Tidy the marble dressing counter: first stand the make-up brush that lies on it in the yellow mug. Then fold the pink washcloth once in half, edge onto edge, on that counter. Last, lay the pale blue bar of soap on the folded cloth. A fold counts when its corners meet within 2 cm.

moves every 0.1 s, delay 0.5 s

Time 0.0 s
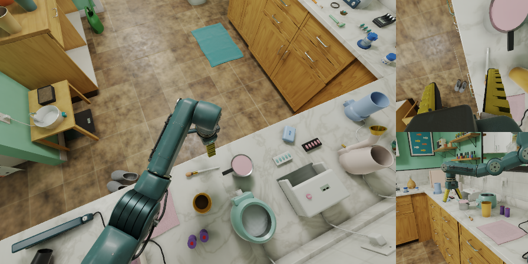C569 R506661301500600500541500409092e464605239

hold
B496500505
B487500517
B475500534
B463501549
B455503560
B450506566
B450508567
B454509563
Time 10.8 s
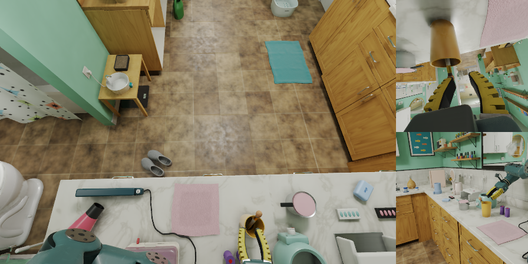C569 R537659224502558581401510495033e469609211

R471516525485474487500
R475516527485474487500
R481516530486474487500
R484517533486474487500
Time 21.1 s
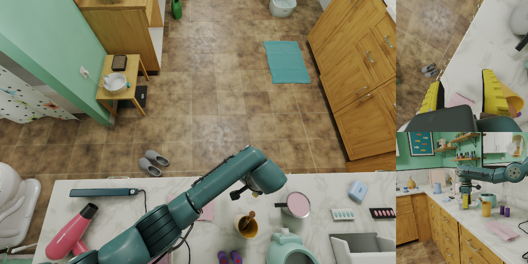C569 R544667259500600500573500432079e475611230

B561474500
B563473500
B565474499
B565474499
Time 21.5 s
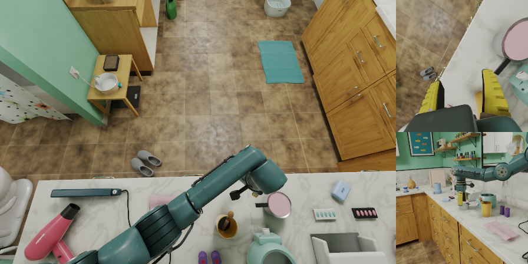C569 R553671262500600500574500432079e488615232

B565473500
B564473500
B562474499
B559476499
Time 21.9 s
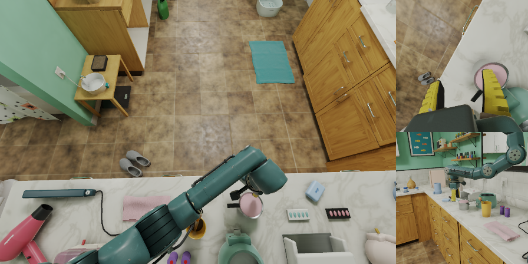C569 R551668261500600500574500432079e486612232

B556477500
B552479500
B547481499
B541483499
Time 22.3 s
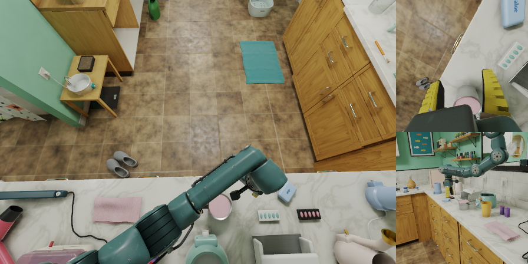C568 R554665260500600500574500432079e489609231

B535486500
B528488500
B522491500
B515494500
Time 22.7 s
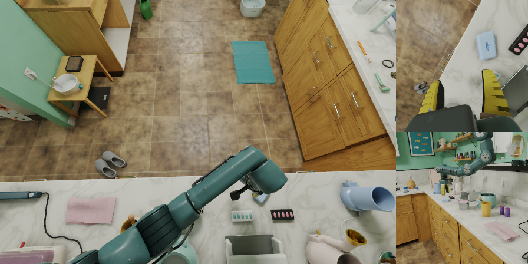C569 R552668262500600500574500433079e486611233

B507497500
hold
hold
hold
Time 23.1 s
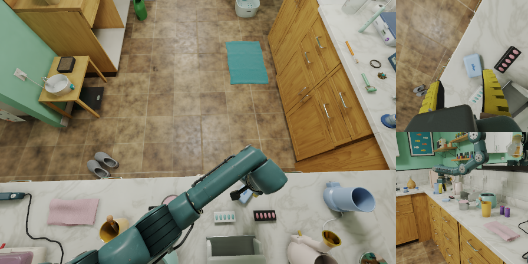C569 R549668260500600500574500432079e481612231

hold
hold
R500511494500500500493
R500523488
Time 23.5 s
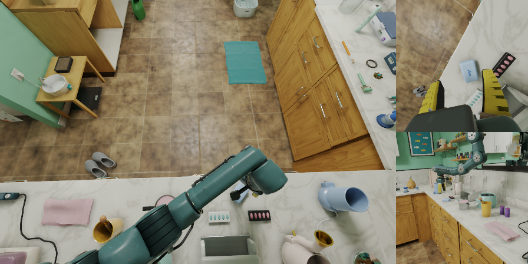C569 R541668261500600500574500433079e473612230

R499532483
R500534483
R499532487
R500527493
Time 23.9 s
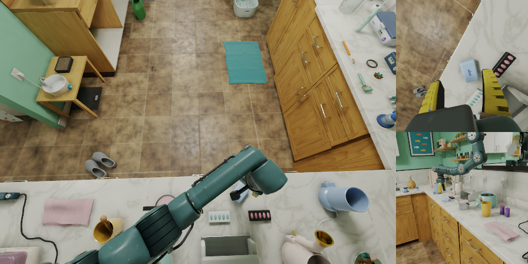C569 R545666255500600500573500432078e476609226

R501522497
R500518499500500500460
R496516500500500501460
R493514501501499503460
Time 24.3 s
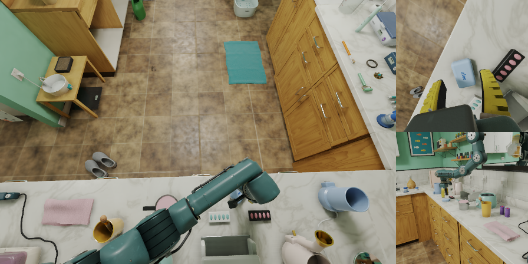C569 R545680248500600500573500432072e475612224

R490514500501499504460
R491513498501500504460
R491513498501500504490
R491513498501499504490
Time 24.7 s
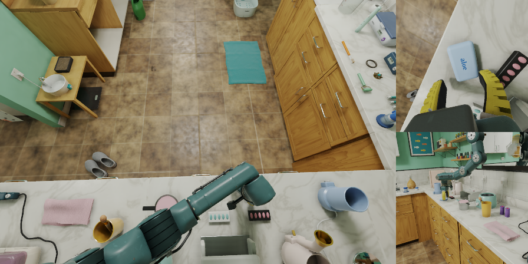C569 R543688252503600499574497433067e472616228

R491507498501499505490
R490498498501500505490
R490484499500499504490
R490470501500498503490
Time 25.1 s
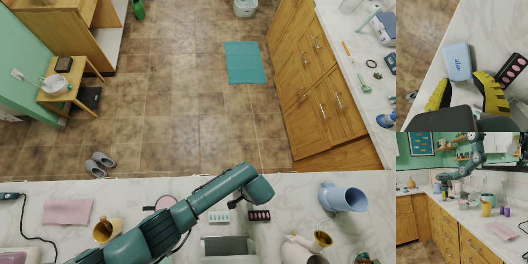C569 R544688253504600499574497433048e472617228

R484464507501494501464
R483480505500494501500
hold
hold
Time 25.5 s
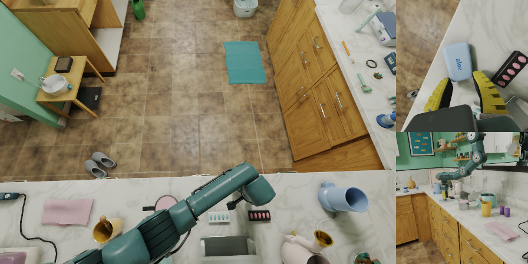C569 R544683247501600499574499432036e474614223

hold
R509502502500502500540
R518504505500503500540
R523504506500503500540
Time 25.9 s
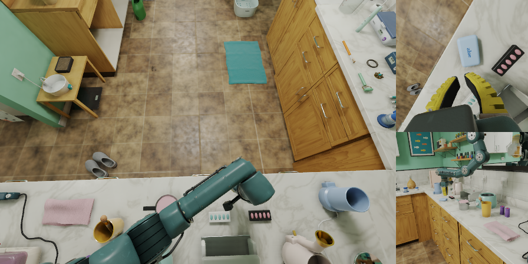C569 R540673249501600500578499437001e470613221

R522504505500504500540
R520504505500504500540
R518504505501503500540
R511503503501502500530
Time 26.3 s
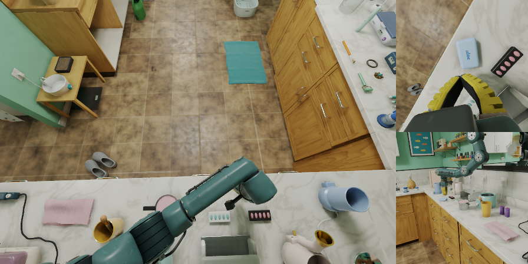C569 R544674250500600500576500435008e474612223

hold
hold
hold
hold
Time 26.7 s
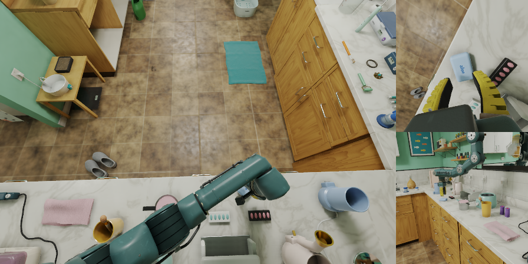C569 R548678257500600500574500433054e478613231

hold
hold
R499500501
hold
hold
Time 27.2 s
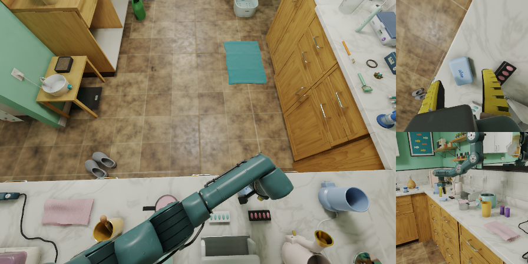C569 R554676252500600500572501431078e483610228

hold
R499509500500499500494
R498518500
R497523500500499500500
R499522501500499499500
R499520501
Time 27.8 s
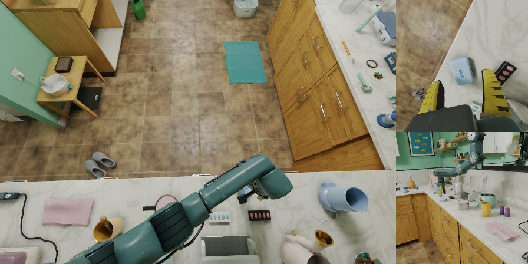C569 R553676252500600500572501431078e483610228

R500515500
R501508500
hold
hold
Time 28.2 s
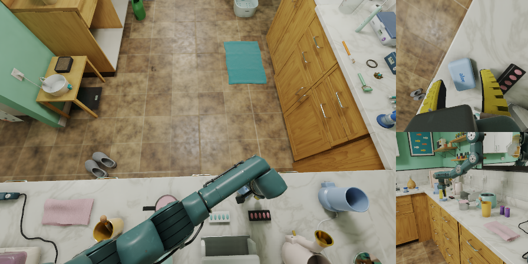C569 R553685252500600500573500432073e484611228

R499500500500500500460
R500500500500500500460
R500500500500500500460
R500500500500500500460
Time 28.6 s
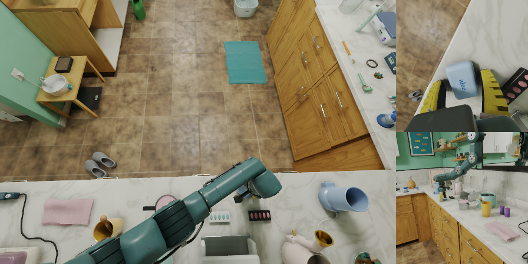C569 R553689253500600500573500432073e484612229

R500500500500500500460
R500500500500500500490
R500500500500500500490
R500500500500500500490
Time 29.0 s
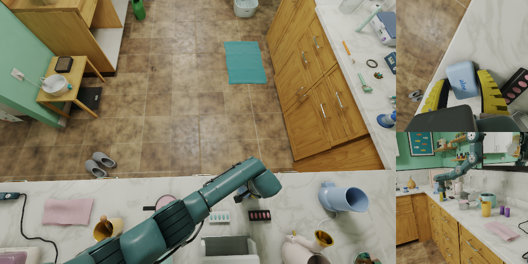C569 R553689252500600500573500432056e484612229

hold
hold
hold
hold
R500493500
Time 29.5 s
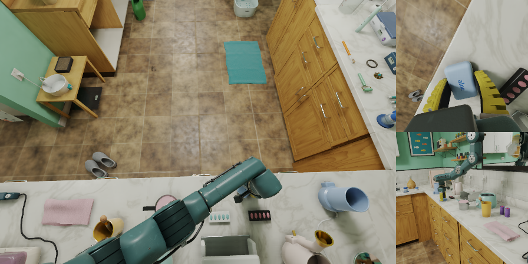C569 R553689252500600500573500432051e484612229

R500484500
R499471500500499500500
R493463499500498500500
R477464499500494501500
R460472498499489501500
R450481497499485501500
R447487497500483501500
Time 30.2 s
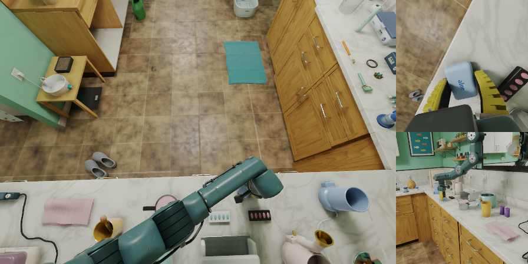C569 R553684252500600500573500432051e483611228

R445491497500483501500
R444493498500482501500
R445495499500481501500
R445496499500481501500
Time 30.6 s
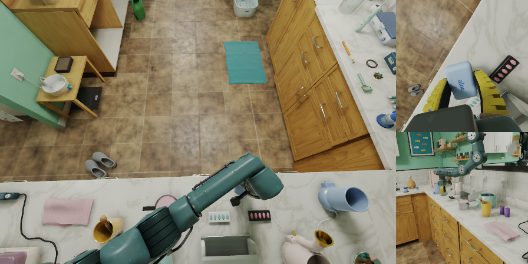C569 R540674257501600500580499440051e470614228

R444497500500480501500
R444498501500479501500
R444499501500479501500
R444500500500479501500
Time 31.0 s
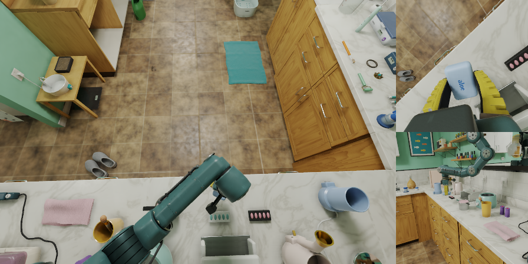C569 R517666251501600500594499465051e452612209

R444500500500479501500
R444499500500479502500
R444499499500479502500
R444500498500479501500
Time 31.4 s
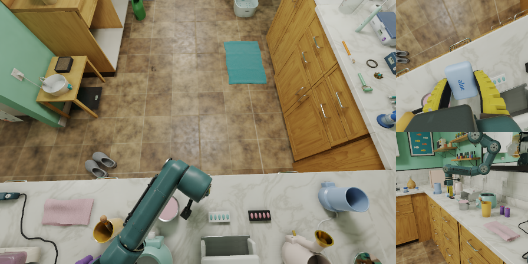C569 R493665251501600500600499494051e445608191

R444500498500478501500
R444500498500478502500
R443500497500478502500
R443500496499478501500
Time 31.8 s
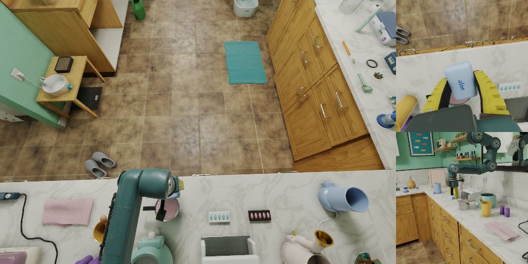C569 R469664252501600500597499525051e457607177

R444500496499478501500
R443500496499478501500
R444501494499478501500
R444502493500478501500
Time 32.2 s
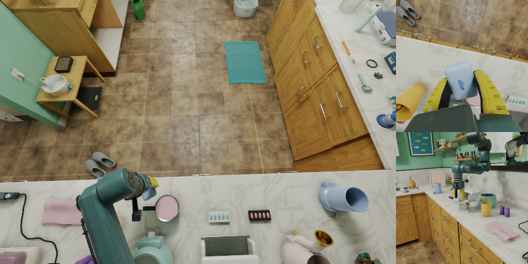C569 R444666255501600501585499553051e469609184

R445504490500479501500
R445505487499480501500
R446507484499482501500
R448509481500483501500
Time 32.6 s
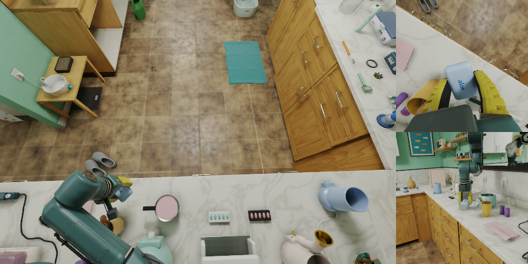C569 R420666253501600500563499578051e472613200

R450511478500485501500
R451512477500486501500
R454512477500487501500
R458512478499489501500
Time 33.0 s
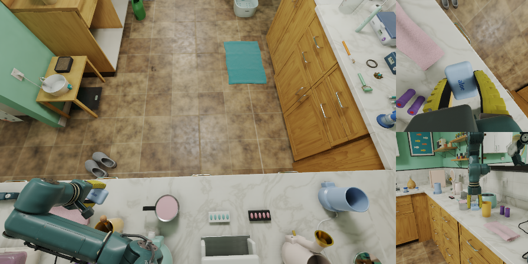C569 R393668248501600500533500594051e456618213

R466510482499491501500
R475507487500493501500
R488504493
R496501498
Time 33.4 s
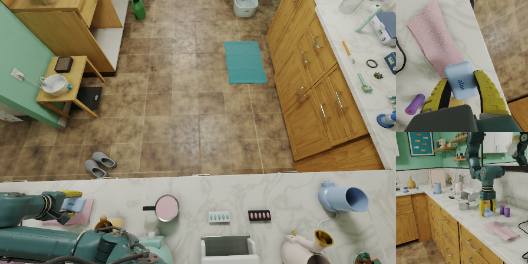C569 R372673238501600501511499599051e441620215

hold
hold
R499509501
R497518502
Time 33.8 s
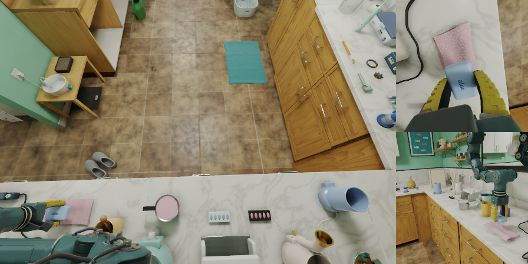C569 R362674228500600500500500600051e435617211

R498520503
R498518502
R499517501
R499514500500500500524
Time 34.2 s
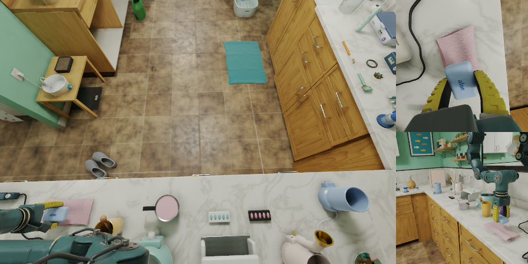C569 R359677231500600500499500600051e432619215

R500508500
hold
hold
hold
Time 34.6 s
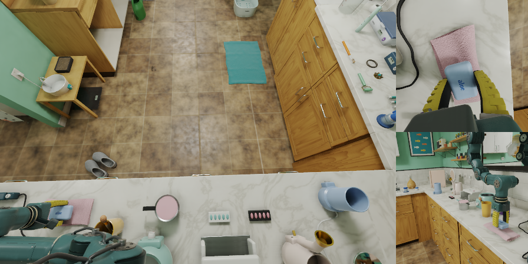C569 R358685232500600500499500600051e430620215

hold
R500488500
R500475500
R500465500
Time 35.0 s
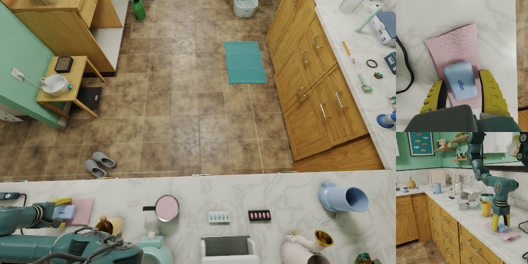C569 R358689232500600500499500600074e430621215

R501460500
R500460500
R500466500
R500473500
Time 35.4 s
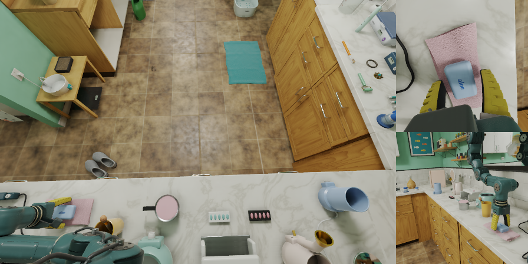C569 R361685229500600500500500600074e433618211

R500479500
R500489500
R500497500
hold
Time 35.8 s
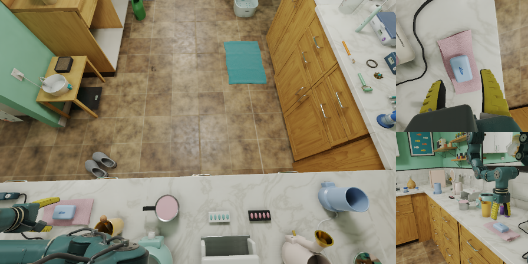C569 R358669232499600500499500600074e431617215

hold
hold
hold
hold
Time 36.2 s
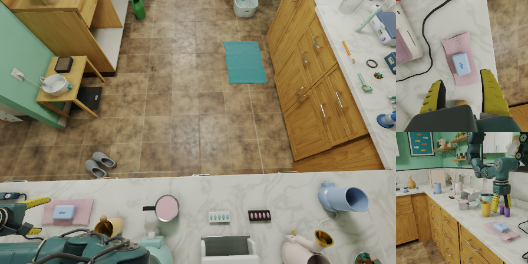C569 R361659229500600500500500600074e433614211

hold
hold
hold
hold
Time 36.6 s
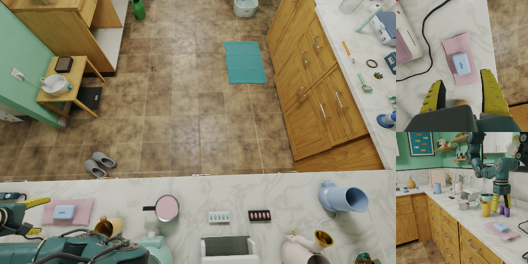C569 R361659229500600500500500600074e433614211

hold
hold
hold
hold
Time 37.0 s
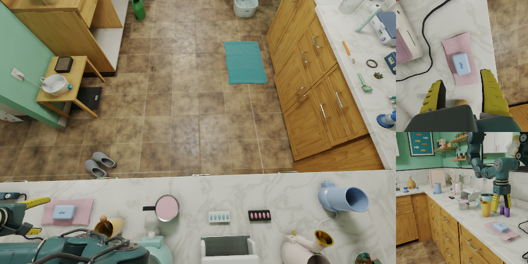C569 R361659229500600500500500600074e433614211

done
